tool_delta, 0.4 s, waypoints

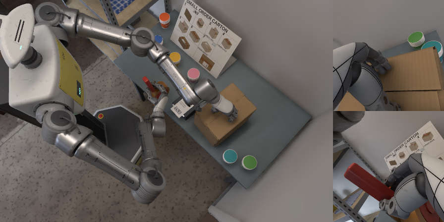R -160 1125 509, -58 16 80, 79 -15 59, 16, tips 16 33 134, 25 65 135, 7 65 136, -11 64 131. L 196 1154 354, 2 100 -2, -91 3 41, 73, tips 11 -6 134, 25 -96 135, 6 -95 136, -11 -96 131. Base. Camera 1374, -7 95 32, 100 7 0

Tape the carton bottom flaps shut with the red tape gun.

R510477412480507499485t500532487i496481492m500491496r500495498 L500502509500500500504t500503499i500500500m500499501r500500500 B500500500
